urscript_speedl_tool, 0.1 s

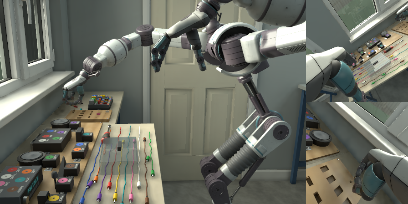R -447 426 1581, -6 100 -5, -88 -8 -47, 0, tips 25 45 133, 28 68 136, 8 54 84. L 85 118 920, 0 100 0, 100 0 -1, 119, tips 22 14 152, 30 -130 154, 6 -130 154. Base. Camera 487, 0 25 97, 100 0 0

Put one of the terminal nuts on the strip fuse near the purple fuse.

speedl(in_tool([-0.105, -0.154, -0.067, 0.00, 0.03, -0.70]), a=5) # right
rq_move(255) # right
set_thumb([0.000, 0.000, 0.000]) # right
set_index([0.000, 0.000, 0.000]) # right
set_middle([0.000, 0.000, 0.000]) # right
speedl(in_tool([0.000, 0.000, 0.000, 0.00, 0.00, 0.00]), a=5) # left
rq_move(0) # left
set_thumb([0.000, 0.000, 0.000]) # left
set_index([0.000, 0.000, 0.000]) # left
set_middle([0.000, 0.000, 0.000]) # left
set_base([0.000, 0.000, 0.00])
